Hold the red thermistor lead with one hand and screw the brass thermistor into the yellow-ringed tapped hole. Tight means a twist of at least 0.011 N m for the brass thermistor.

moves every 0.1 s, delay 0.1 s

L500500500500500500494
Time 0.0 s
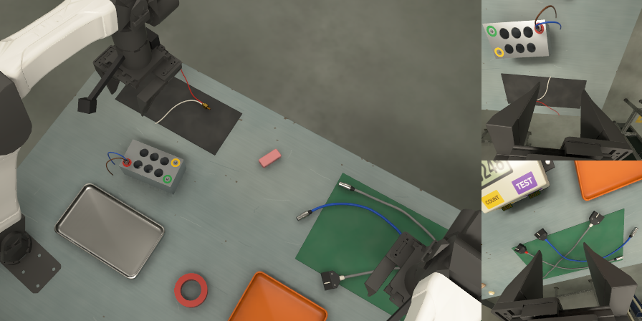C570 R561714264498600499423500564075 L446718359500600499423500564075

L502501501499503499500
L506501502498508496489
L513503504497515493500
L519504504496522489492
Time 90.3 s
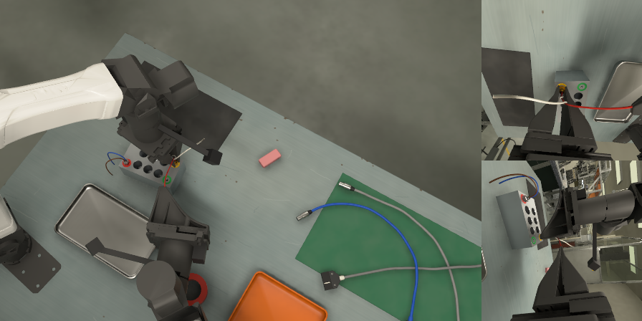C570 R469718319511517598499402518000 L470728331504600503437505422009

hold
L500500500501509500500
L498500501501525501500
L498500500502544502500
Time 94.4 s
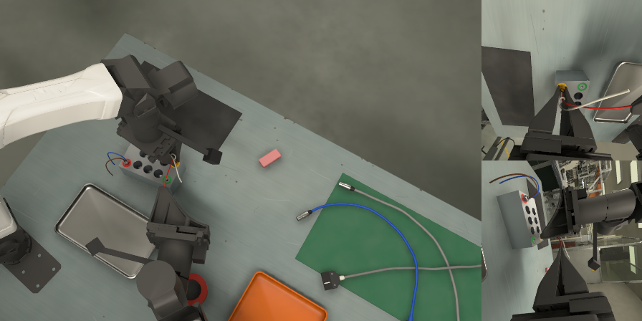C570 R469718319511518598499402518000 L470728331504600503438505422009

L498500500502544503500
L499500499502560503500
L499500500502567503500
L499500500502570503500
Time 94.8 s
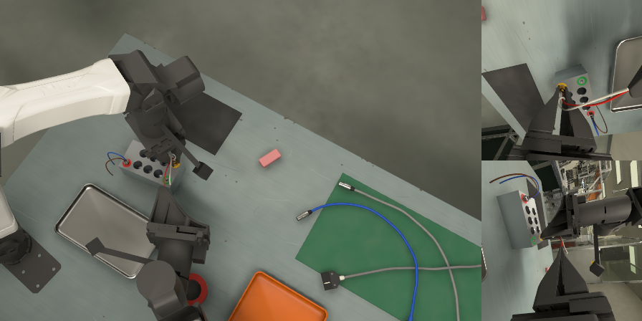C570 R469718319511518598499402518000 L469728331503600504411505454009

L499500500503571503500
R500501501 L499500500503572503500
L499500500503571502500
L499500500502568502500
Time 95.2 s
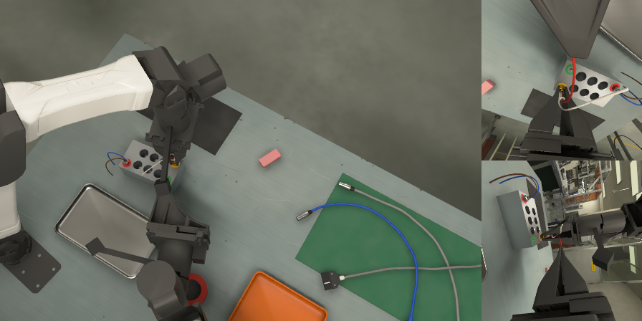C570 R469718319511517598499402518000 L470729331504600504403503525009

L499500500502559503500
L500500500502545502500
L500500500502530502513
hold
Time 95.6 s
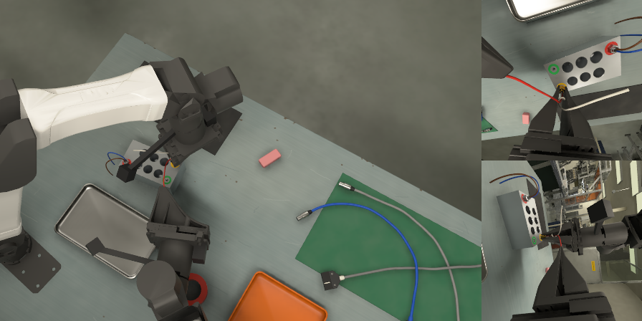C570 R469718319511517598499402518000 L470729331506600504453500588009

hold
hold
hold
hold
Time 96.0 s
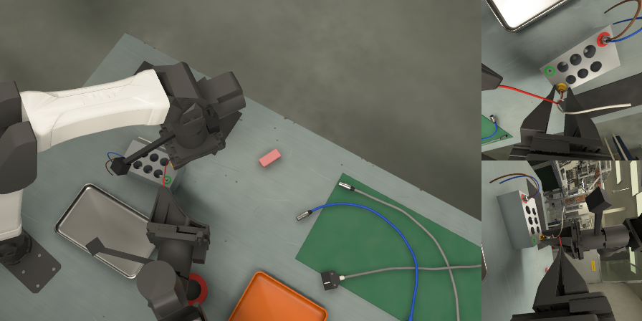C570 R469718319511517598499402518000 L470729331506600504464498593022

L497500501499482500500
L496500501498463500500
L496500501497445499500
L498499501497436498500
L499498501497430498500
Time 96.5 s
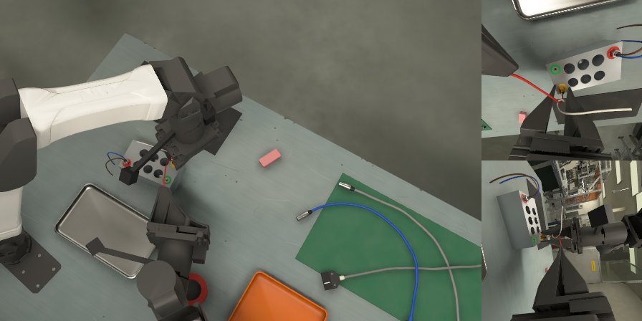C570 R469718319511517598499402518000 L470729332505600504435501576022

L500498500497429497500
L501498500497429497500
L500498500497428497500
L501498500497430497500
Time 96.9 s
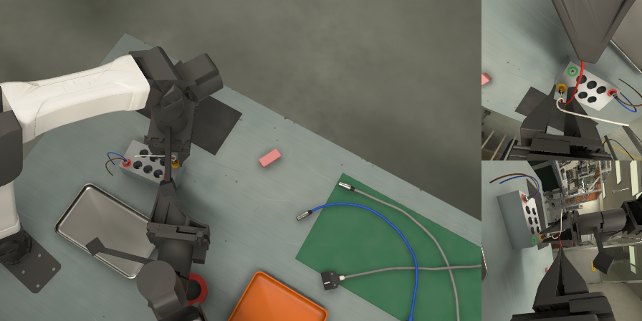C570 R469718319511517598499402518000 L469729331505600504400504504022

L501498500497436497500
L501499500497450498500
L500499501498464499487
L500499501499480499500
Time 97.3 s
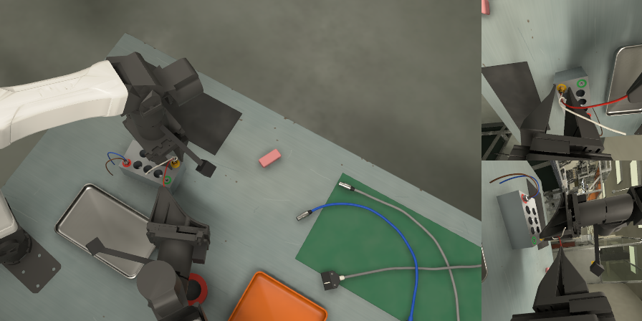C570 R469718319511517598499402518000 L470728331504600504425505434022

hold
L501499500501497499497
hold
hold
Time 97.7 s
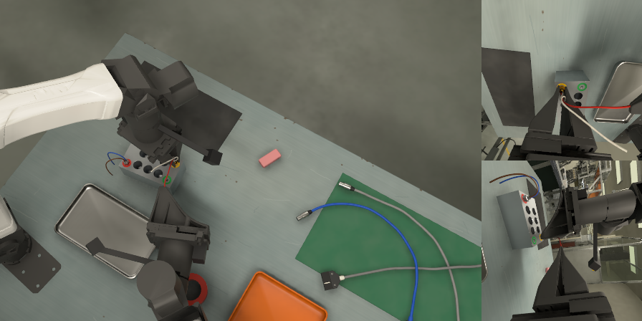C570 R469718319511517598499402518000 L470728331504600503438505422009

L500499500500503500500
L499500501501517501500
L498500501501534502500
L498500500502552503500
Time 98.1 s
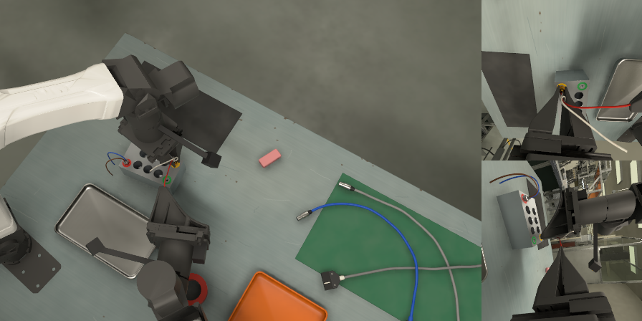C570 R469718319511517598499402518000 L469728331504600504430505428009

R501500501 L499500499502564503500
L498500500502570503500
L498499500503572503500
L499499500503572503500
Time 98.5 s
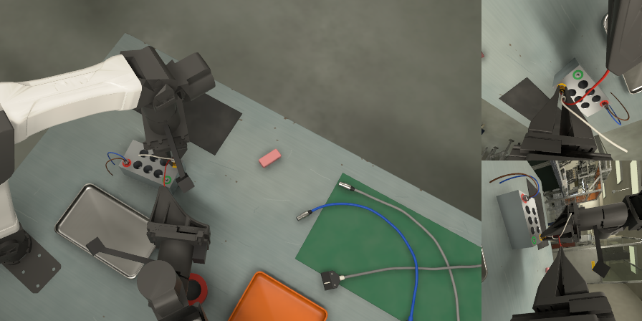C570 R469718319511517598499402518000 L469729331504600504400504495009

L499499500503571503500
L500499500502569502500
L500499500502564502500
L500500501502552502500
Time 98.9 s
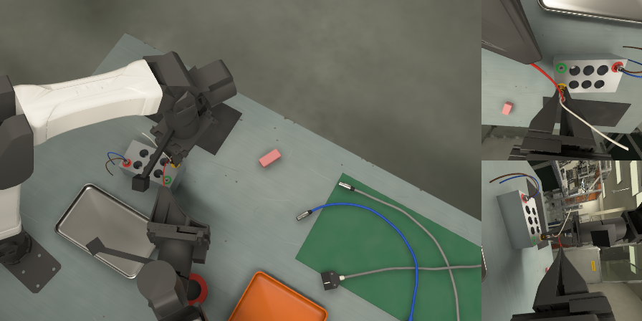C570 R469718319511517598499402518000 L470729331505600504429501570009

L500500501502538501513
L500500500501522501500
hold
hold
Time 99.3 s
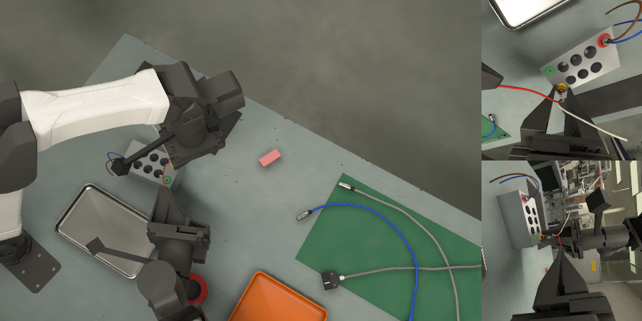C570 R469718319511517598499402518000 L470729331506600504464499593022

L499500500500498500500
L498499501499482500500
L496499500499464500500
L497500501498445499500
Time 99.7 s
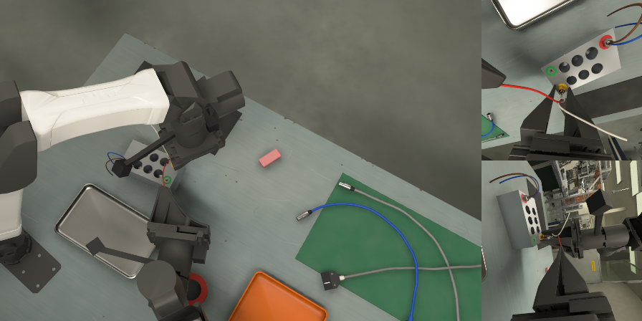C570 R469718319511517598499402518000 L470729331506600504455499589022

L499500502497435498500
L500499501497431497500
L500498500497430497500
L500498499497428497500
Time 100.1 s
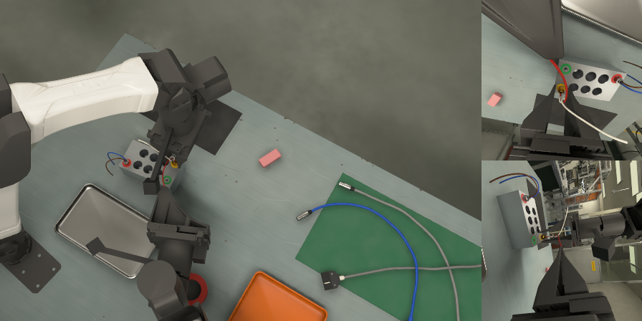C570 R469718319511517598499402518000 L469729332505600504406503534022

L501498500496428497500
L501498500496431497500
L502498499497435497500
L501498499498449498500
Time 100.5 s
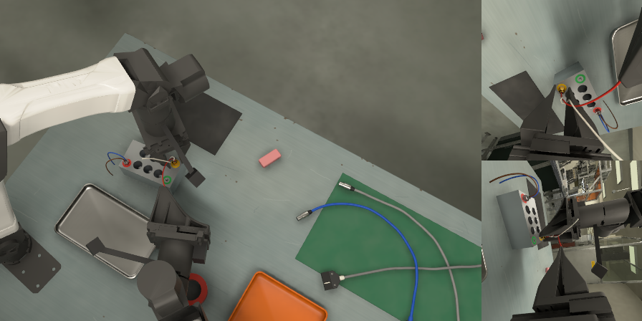C570 R469718319511517598499402518000 L470728331504600504411506454022

L500499501499464499487
L501499500499481499500
hold
L501500500500497499497
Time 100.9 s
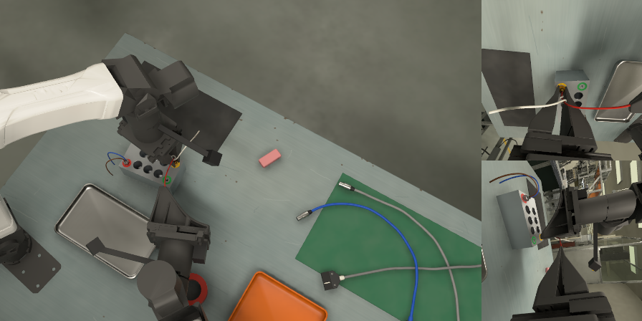C570 R469718319511517598499402518000 L470728331504600503437505423009

L501500500501499499500
hold
L500500500500503500500
L499500501501517501500
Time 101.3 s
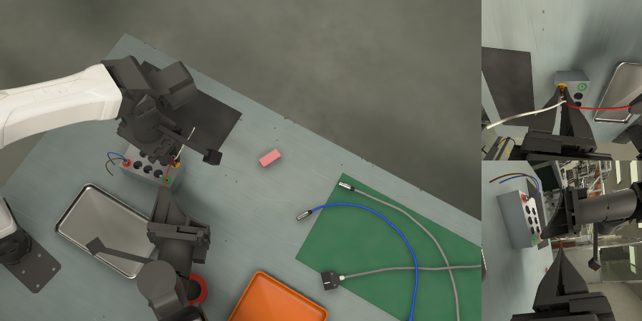C570 R469718319511517598499402518000 L470728331504600504438505422009

R500500501 L498500501501534502500
L499500500502552503500
R501500502 L499500499502564503500
L499500499502569503500
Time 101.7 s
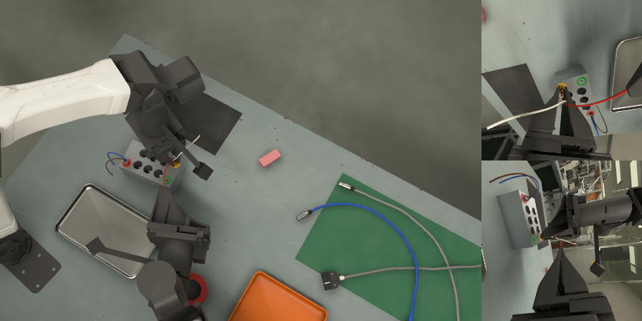C570 R469718319511517598499402518000 L470728331503600504411505454009

L499500500503571503500
L499500500503572503500
L499500500502572503500
L500500500502570503500
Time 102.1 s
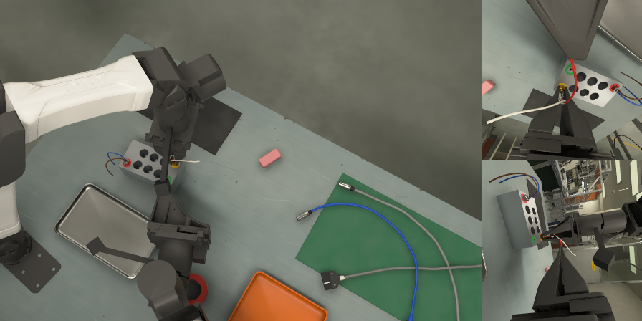C570 R469718319511518598499402518000 L470729331504600504407502536009

L500500500503565502500
L500500501503552501500
L500500501502538501513
L499500500501522502500
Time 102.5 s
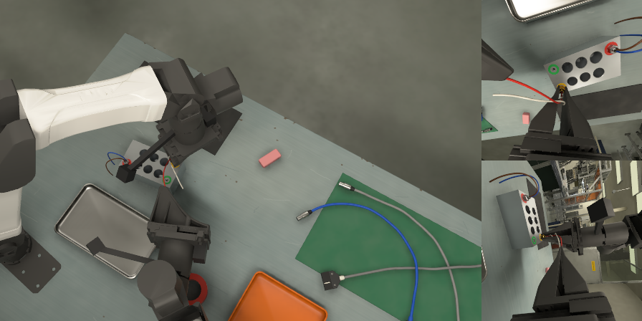C570 R469718319511518598499402518000 L470729331507600504453499588009

L499500500
hold
L500500500500498500500
L499500500499482500500
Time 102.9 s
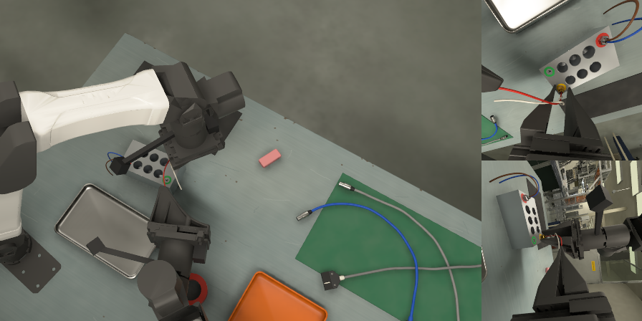C570 R469718319511518598499402518000 L470729331506600504464499593022

L497500500498463500500
L498500501498445499500
L499500502498435498500
L500499501497430497500
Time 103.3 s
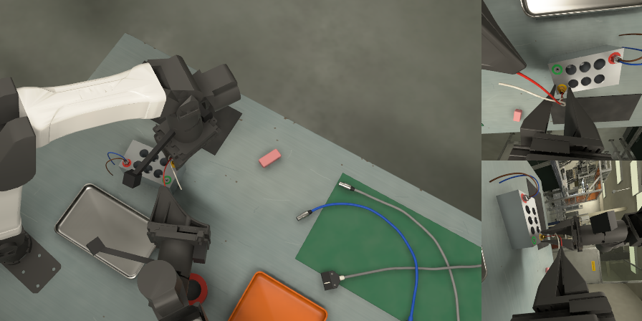C570 R469718319511517598499402518000 L470729332505600504428501569022

L500498501497429497500
L501498501497429497500
L501498500496429497500
L501498499496430497500
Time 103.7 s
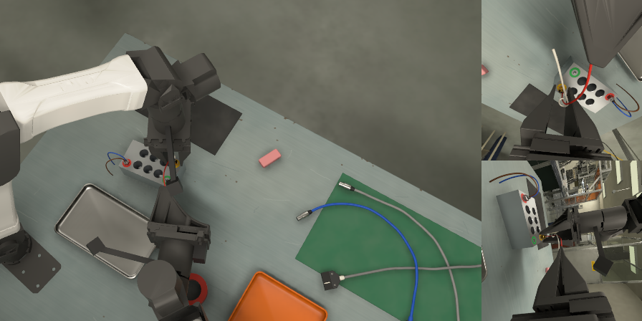C570 R469718319511517598499402518000 L470728331504600504400505493022

L501498499497435497500
L501499499498449498500
L500499501499465498500
L501499500499481499500
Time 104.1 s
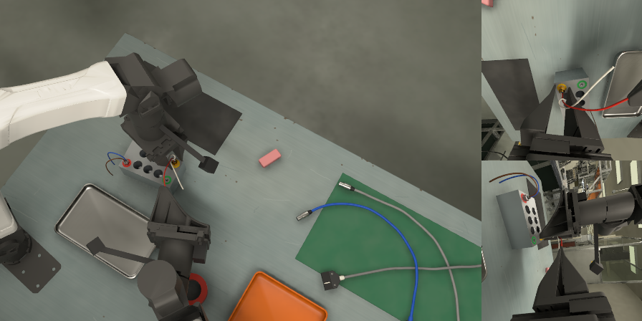C570 R469718319511517598499402518000 L470728331504600504429505429022

hold
hold
hold
L500499499500500499487
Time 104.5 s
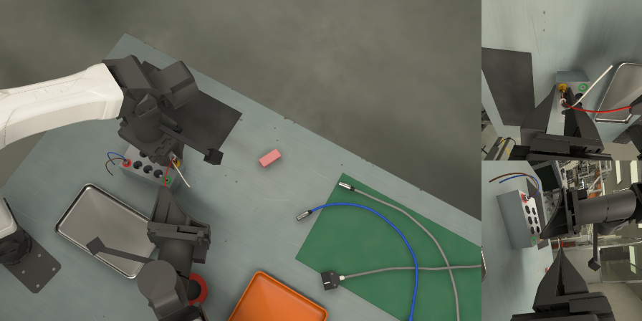C570 R469718319511517598499402518000 L470728331504600503438505422022

hold
hold
L501499499501500500497
hold
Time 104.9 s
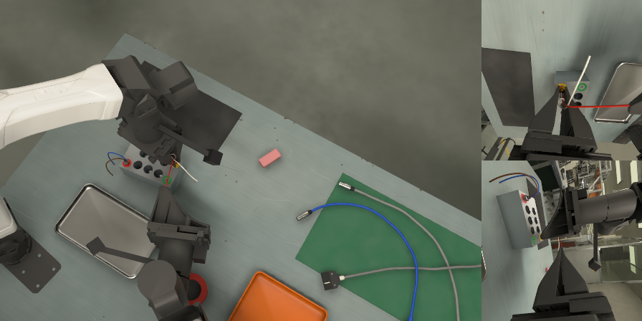C570 R469718319511517598499402518000 L470728331504600503438505422009

L500499500
L500499500500502499500
R500501501 L498500500501516501500
L497500501501534502500
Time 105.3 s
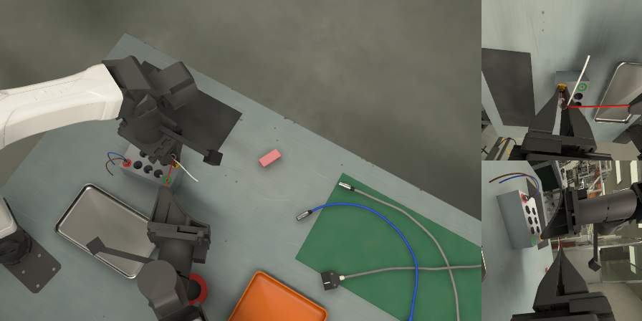C570 R469718319511518598499402518000 L470728331504600504437505423009

L497500500502553503500
L498500500502564504500
L498500500502569503500
L498500501503571503500
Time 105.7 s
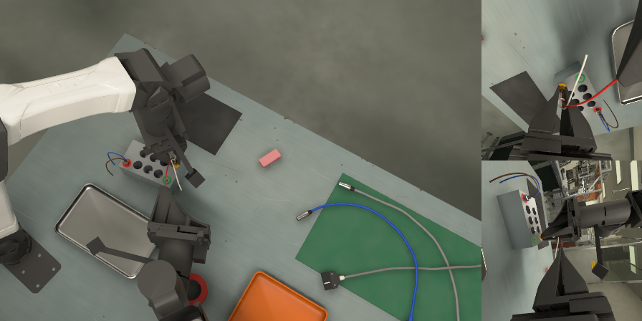C570 R469718319511518598499402518000 L470729331503600504407505464009

L498500501503572503500
L499500501503571503500
L499500501503569503500
L500500502503565502500
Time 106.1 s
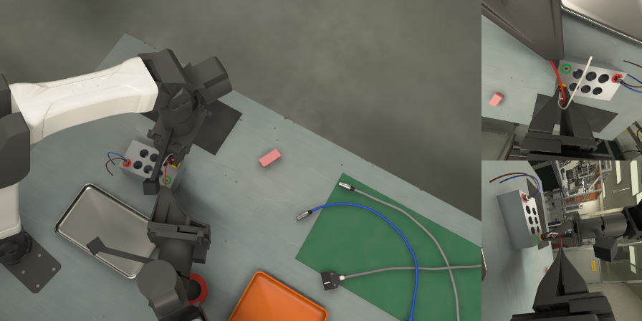C570 R469718319511518598499402518000 L470729331505600504416502554009

L500500502503552502500
L500500502502538502513
L500500501501522501500
hold
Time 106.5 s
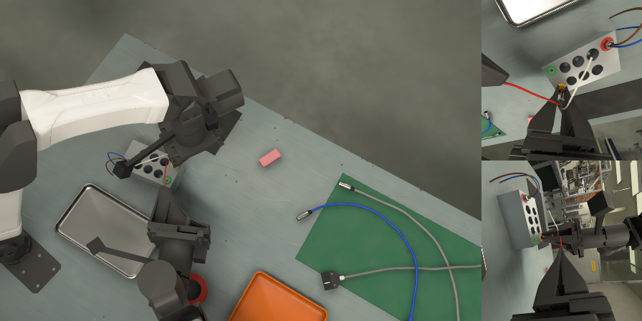C570 R469718319511518598499402518000 L470729331506600504460499592021

hold
L499500500500498501500
L498500500500482501500
L497500500499463500500
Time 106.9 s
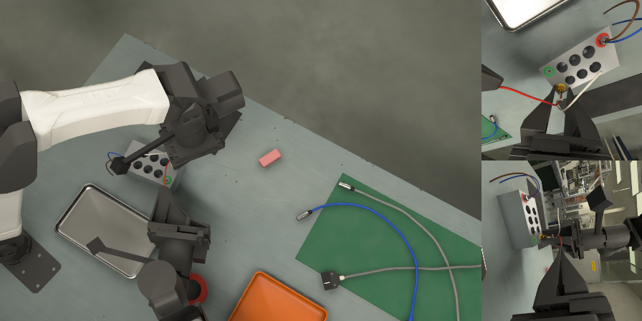C570 R469718319511518598499402518000 L470729332506600504464499593022

L499500501498446498500
L499500502497436497500
L499499501497431497500
L500497500497429497500
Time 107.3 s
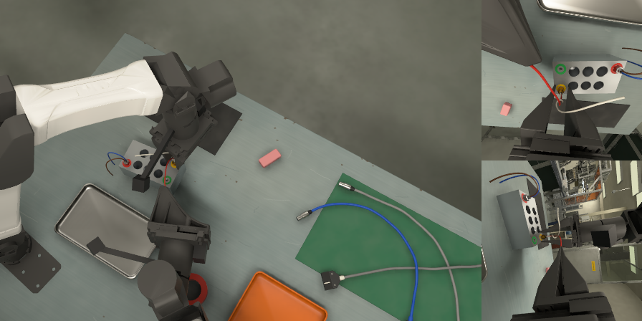C570 R469718319511518598499402518000 L469729332505600504415502553022

L501497500496428497500
L501497499496429497500
L501498499496431497500
L501498498497436498500
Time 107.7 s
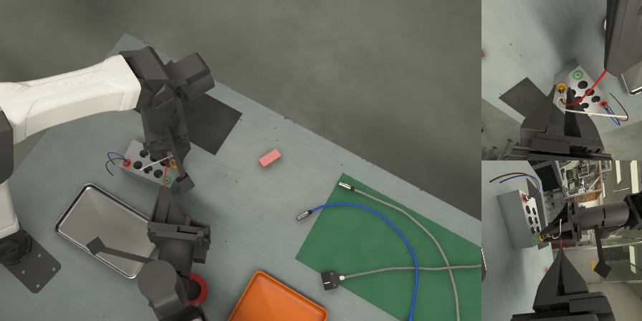C570 R469718319511518598499402518000 L470728331504600504402505482022

L501499498498449498500
L501499500499464498487
L501500500499481499500
L500500499499491499497
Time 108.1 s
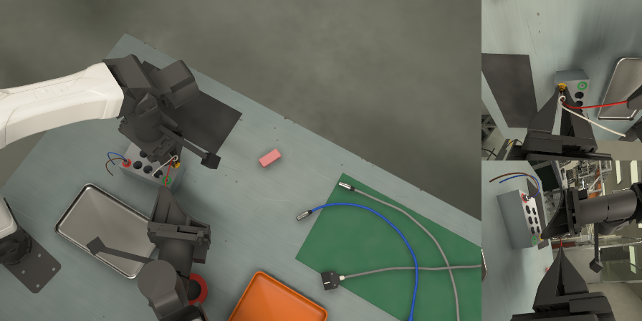C570 R469718319511518598499402518000 L470728331504600504434505425010

L500499499500497499500
L500500499501502500500
L499500501501517501500
L497500502501534502500
